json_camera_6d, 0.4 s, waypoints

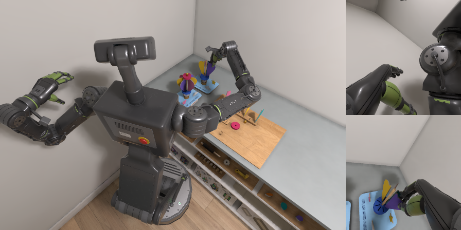R 260 -330 1133, -8 56 82, -3 -83 56, 0, tips 15 39 125, 24 56 126, 7 54 126, -10 40 63, -22 40 56. L -460 -109 750, 12 -11 99, -38 91 15, 96, tips 15 12 123, 21 -106 124, 4 -106 125, -13 -107 122, -28 -104 102. Base. Camera 879, -4 -61 -79
{"right": {"position": [0.260, -0.330, 1.133], "rotation": [-0.996, -0.025, -0.083, -0.026, -0.826, 0.563], "gripper": 0.000, "thumb": [0.015, 0.039, 0.125], "index": [0.024, 0.056, 0.126], "middle": [0.007, 0.054, 0.126], "ring": [-0.010, 0.040, 0.063], "little": [-0.022, 0.040, 0.056]}, "left": {"position": [-0.460, -0.109, 0.750], "rotation": [0.917, 0.393, -0.070, -0.380, 0.913, 0.149], "gripper": 0.096, "thumb": [0.015, 0.012, 0.123], "index": [0.021, -0.106, 0.124], "middle": [0.004, -0.106, 0.125], "ring": [-0.013, -0.107, 0.122], "little": [-0.028, -0.104, 0.102]}, "base": [0.000, 0.000, 0.000]}

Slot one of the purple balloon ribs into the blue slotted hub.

{"right": {"position": [0.260, -0.334, 1.136], "rotation": [-0.984, 0.082, -0.158, -0.158, -0.811, 0.563], "gripper": 0.000, "thumb": [0.016, 0.043, 0.124], "index": [0.023, 0.054, 0.125], "middle": [0.007, 0.052, 0.125], "ring": [-0.010, 0.041, 0.063], "little": [-0.021, 0.040, 0.056]}, "left": {"position": [-0.460, -0.109, 0.750], "rotation": [0.917, 0.393, -0.070, -0.380, 0.913, 0.149], "gripper": 0.096, "thumb": [0.015, 0.012, 0.123], "index": [0.021, -0.106, 0.124], "middle": [0.004, -0.106, 0.125], "ring": [-0.013, -0.107, 0.122], "little": [-0.028, -0.104, 0.102]}, "base": [0.000, 0.000, 0.000]}
